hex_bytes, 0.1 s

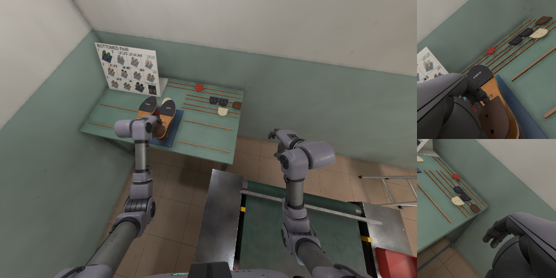R 299 595 223, 0 100 0, -4 0 100, 71, tips 15 4 125, 24 89 125, 5 89 125, -11 40 66, -27 38 59. L -291 697 357, 0 100 -1, -22 -1 -97, 60, tips 15 -9 125, 24 -84 125, 5 -84 125, -12 -43 56, -28 -40 51. Base. Camera 1652, 0 92 39, 100 0 0

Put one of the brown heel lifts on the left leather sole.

8008008008008008004418008008008008008008008008008008008008008008007FF7FF83E800800800869800800800800800800800800800800800800800800800800800800
